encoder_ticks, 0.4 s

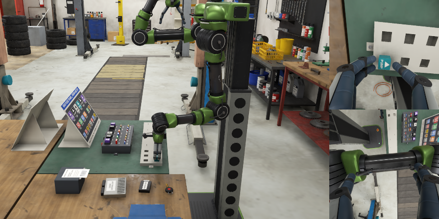R joints 0 78 130 0 112 0, 258 -223 1500, 0 0 -100, 100 0 0, 126, tips 0 -75 146, 12 74 147, -12 74 147. L joints 24 -16 109 -141 106 -109, 348 265 832, 6 0 -100, 0 -100 0, 36, tips 0 27 146, 12 -26 146, -12 -26 147. Torso joints 701. Base. Camera 358 1816 1647, -3 -94 -33, -100 2 2
2053,2940,3528,2051,3317,2046,126,0,-75,146,12,74,147,-12,74,147,2325,1868,3292,443,3250,808,36,0,27,146,12,-26,146,-12,-26,147,701,0,0,2048

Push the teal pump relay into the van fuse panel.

2053,2940,3528,2051,3317,2046,126,0,-75,146,12,74,147,-12,74,147,2325,1868,3286,442,3246,804,21,0,20,145,12,-20,146,-12,-19,146,701,0,0,2048
